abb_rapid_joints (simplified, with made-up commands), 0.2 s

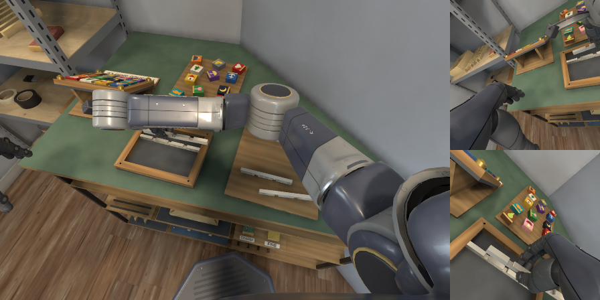R joints -11 75 -80 68 36 -106 98, 518 65 86, -3 -8 -100, 88 -48 1, 4, tips 15 36 125, 24 55 126, 6 55 126, -10 42 56, -22 42 51. L joints 88 63 -55 126 69 -99 20, 373 342 204, 0 0 -100, -100 0 0, 96, tips 15 12 123, 21 -106 124, 4 -106 125, -13 -107 122, -28 -104 102. Torso joints 582. Base. Head -13 57. Camera 102 -14 580, 53 -13 -84, -23 -97 0
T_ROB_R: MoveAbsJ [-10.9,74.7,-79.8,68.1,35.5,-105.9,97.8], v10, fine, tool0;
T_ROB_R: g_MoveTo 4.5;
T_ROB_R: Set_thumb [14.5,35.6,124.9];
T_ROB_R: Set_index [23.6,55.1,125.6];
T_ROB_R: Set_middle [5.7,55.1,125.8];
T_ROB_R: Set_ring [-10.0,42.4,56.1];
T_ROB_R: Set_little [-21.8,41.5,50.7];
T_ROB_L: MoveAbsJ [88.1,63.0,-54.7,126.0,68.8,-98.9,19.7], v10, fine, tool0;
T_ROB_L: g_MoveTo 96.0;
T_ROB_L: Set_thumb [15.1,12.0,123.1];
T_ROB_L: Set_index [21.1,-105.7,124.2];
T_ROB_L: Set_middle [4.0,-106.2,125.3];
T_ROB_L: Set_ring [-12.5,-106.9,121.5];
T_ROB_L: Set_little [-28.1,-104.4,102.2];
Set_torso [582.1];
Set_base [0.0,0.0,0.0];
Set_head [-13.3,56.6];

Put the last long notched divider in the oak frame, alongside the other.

T_ROB_R: MoveAbsJ [-19.2,74.3,-79.5,61.9,35.3,-106.1,100.8], v300, fine, tool0;
T_ROB_R: g_MoveTo 0.0;
T_ROB_R: Set_thumb [17.7,58.6,116.3];
T_ROB_R: Set_index [21.5,44.3,121.0];
T_ROB_R: Set_middle [5.3,43.8,120.2];
T_ROB_R: Set_ring [-10.1,42.6,55.8];
T_ROB_R: Set_little [-21.4,41.5,50.7];
T_ROB_L: MoveAbsJ [88.0,63.0,-54.7,126.0,68.7,-98.9,19.8], v10, fine, tool0;
